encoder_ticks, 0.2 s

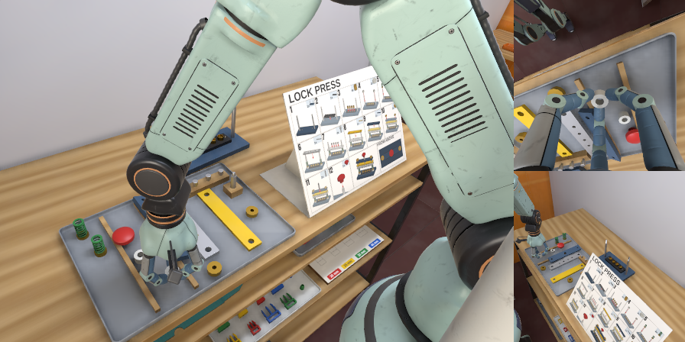R joints -40 32 117 -7 27 7, 330 283 50, 0 1 -100, 77 63 1, 21, tips 0 -17 146, 16 9 146, -17 10 146. Torso joints 309. Base. Camera -29 428 612, 57 -52 -64, -61 -79 9
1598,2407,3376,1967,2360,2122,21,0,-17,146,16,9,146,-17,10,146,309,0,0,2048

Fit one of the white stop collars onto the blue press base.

1641,2378,3342,1992,2425,2032,6,0,-13,145,11,7,144,-11,6,144,309,0,0,2048
